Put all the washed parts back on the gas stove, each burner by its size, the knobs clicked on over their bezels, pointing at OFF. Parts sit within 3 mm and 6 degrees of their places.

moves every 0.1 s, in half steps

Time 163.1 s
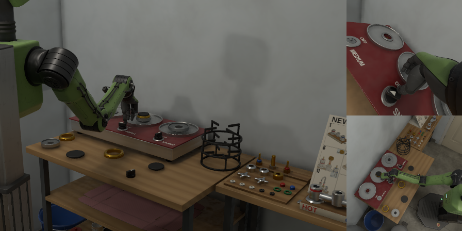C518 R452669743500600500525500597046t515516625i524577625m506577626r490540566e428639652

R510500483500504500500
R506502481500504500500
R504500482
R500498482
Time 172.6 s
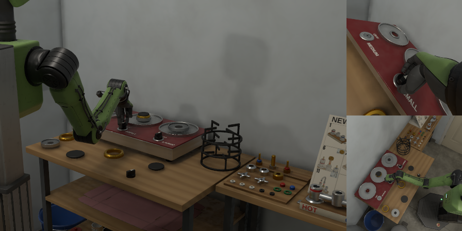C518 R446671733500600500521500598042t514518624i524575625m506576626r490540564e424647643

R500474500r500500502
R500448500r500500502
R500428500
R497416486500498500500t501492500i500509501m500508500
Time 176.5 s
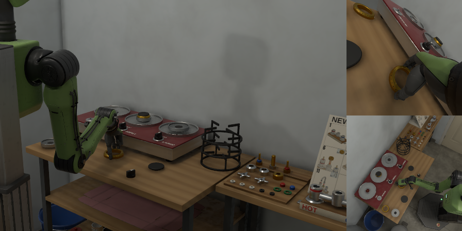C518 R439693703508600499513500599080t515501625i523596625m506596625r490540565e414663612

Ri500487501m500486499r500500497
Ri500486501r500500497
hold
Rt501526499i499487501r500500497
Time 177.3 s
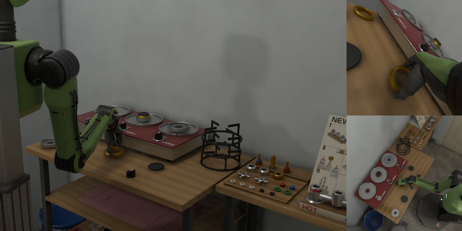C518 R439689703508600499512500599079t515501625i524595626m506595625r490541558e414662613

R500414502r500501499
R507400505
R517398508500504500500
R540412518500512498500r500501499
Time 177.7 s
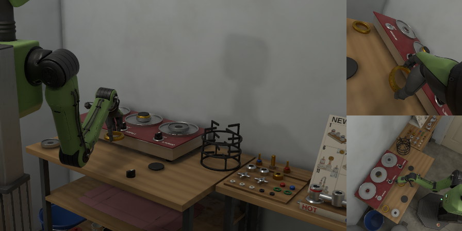C518 R441670704508600499513500599079t515501625i524595626m506595625r490542557e417660621

R563432530500520498500
R584458538500526498500
R595478543500528498500
R599492545500528498500
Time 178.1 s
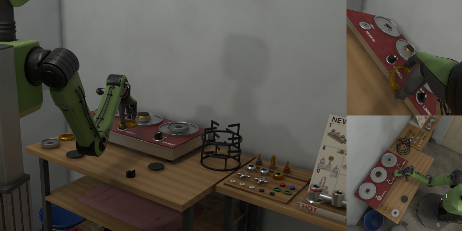C518 R457661711508600497529500596079t515501625i524595626m506595625r490543556e431654631

R599496543500528498500
R599498543500526498500
R601498542500524500500
R601496542500522500500
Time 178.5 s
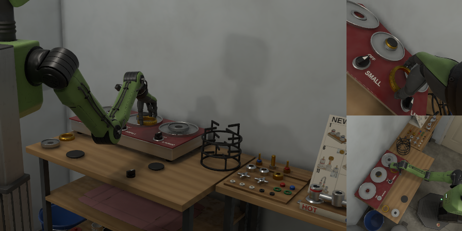C518 R477660720508600495547501588079t515501625i524595626m506595625r490543556e443645638

R601496542500520500500
R598496541502518500500
R596496539502516500500
R583496532502512500500
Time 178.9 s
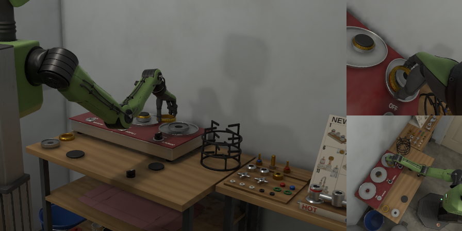C518 R495660727506600494557502582079t515501625i524595626m506595625r490543556e453632647

R569498525504510500500
R548500517
R531498511
R513498505502500498500
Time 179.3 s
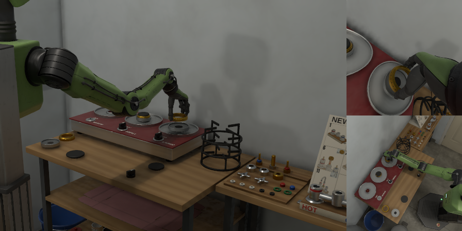C518 R508659732506600494562501578079t515501625i524595626m506595625r490543556e457623651

hold
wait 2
R500498500
hold
hold
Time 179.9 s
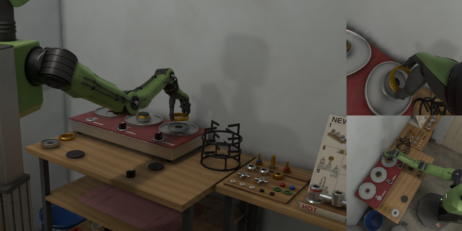C518 R509659732506600495562500578079t515501625i524595626m506595625r490543556e458623651

hold
R498510498500502502500
R498522498500504504500
R498532498
R500530500
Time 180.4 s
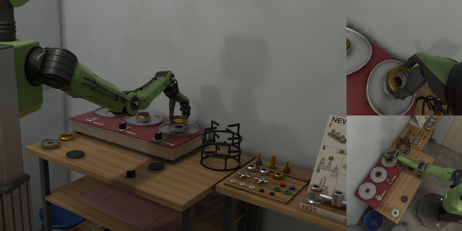C518 R509663732505600495564501577079t515501625i524595626m506595625r490543556e457623651

R500524498
R498516500t500519500i499490501m500490500
R498510500t500506500i500497500m500497500
Rt500499500i500501500m500501500
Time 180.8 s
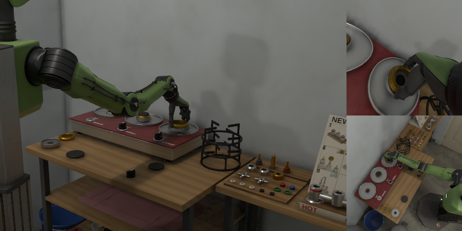C518 R509668732505600495564501577080t515500625i524595625m506596625r490543556e457624651

Rt500498500i500502500m500502500
Rt500498500i500503500m500503500
Rt500497500i500504500m500504500
hold
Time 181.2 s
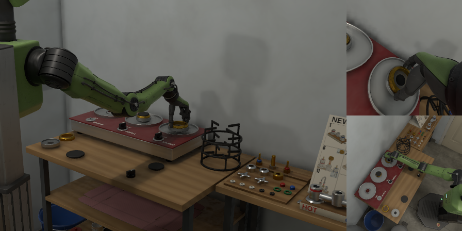C518 R509668732505600495564501577087t515497624i524600625m506599625r490543556e457624651

Rt500497500i500500501r500498504
Ri500499500r500497506
R500496500t500498500i500499500r500498507
R500482500r500500506
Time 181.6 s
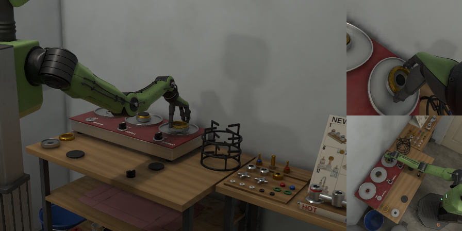C518 R509667732505600495564501577091t515494624i524598627m506601625r490540562e457624651

R500462498t500505500i500506498m500495500r500500504
R493440489498504500500t500512500m500488500
R486432475498506502500t500511500m500488500r500500501
R476448456500510502500t500511499m500488500
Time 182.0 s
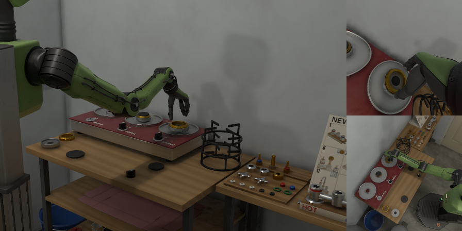C518 R507657730504600495566501576076t515504625i523600626m506590625r490540566e458625650

R466472439500512502500t500511500m500488500
R458498424500512502500t500511500m500489500
R453510414500514500500t500505500i500498500m500499500
R449520409500514502500t499500500i500501499m500498500
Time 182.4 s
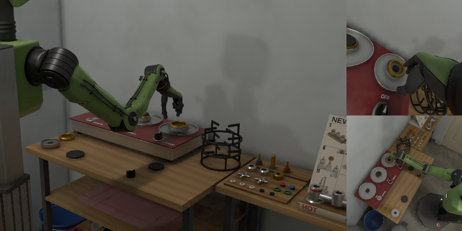C518 R499654715503600496572501569058t515516624i523599626m506578625r490540566e456637638

R447522407500514502500t500502500i500494499m500498500
R447522407502512502500
R445522407502510500500i501495498
R445522405500510502500i501492499
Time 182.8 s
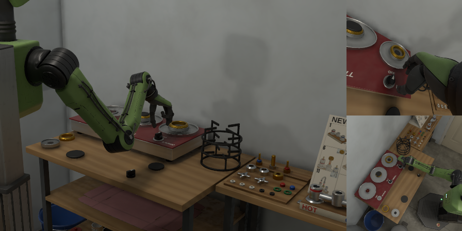C518 R489658699503600497577500563053t515517624i523592626m506577625r490540566e454649621

R447522405500510502500i500489500
R447522407500508502500i500488500
R447524407500508502500t500504500i500499500m500497500
R447522407502506502500t501515498i499497500m500493499r500500498
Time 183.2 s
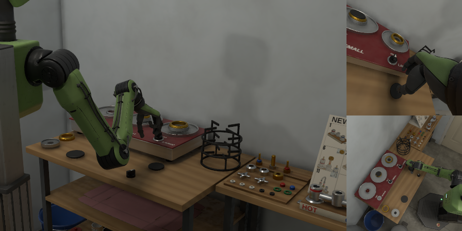C518 R477662677502600498582499558045t515518624i524580625m506576625r490540566e452655601

R445524407t500501500i500498500m500499500r500499500
R447532409500500502500t499495500i500495500m500503500r500500501
R452544416500496504500r500500501
R462556435500490502500t500496500i500498500
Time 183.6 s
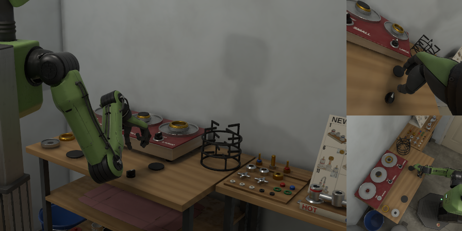C518 R466669658501600500582499558042t515519624i524577626m506575625r490540566e448655578

R472564457500486502500
R484554477500486502500
R493540493500490500500
R498520500
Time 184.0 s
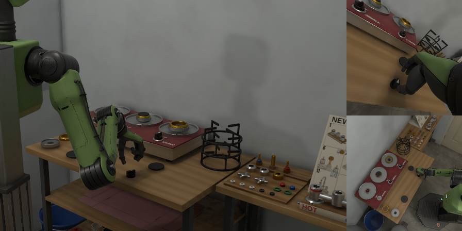C518 R462680652500600500576500565043t515518624i524576626m506576625r490540566e445653564

R498508500
R498502500500500500500
hold
hold
hold
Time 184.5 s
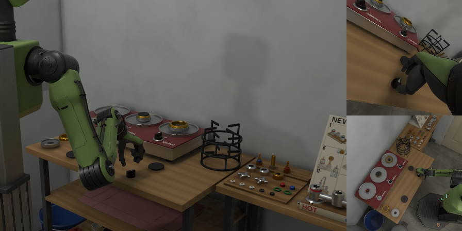C518 R462681652500600500576500565043t515518624i524576626m506576625r490540566e445653564

hold
R500512500498496500500
R502528498498494500500
R502542498500490500500
R500548498500490500500
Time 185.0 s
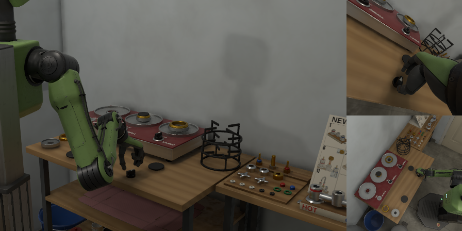C518 R462686652500600499573500568043t515518624i524576626m506576625r490540566e443653562

R500542500500490500500
R500530500t500504500i500495500m500496500
R500516500502496500500t500505500
R500506500i500495500m500496500
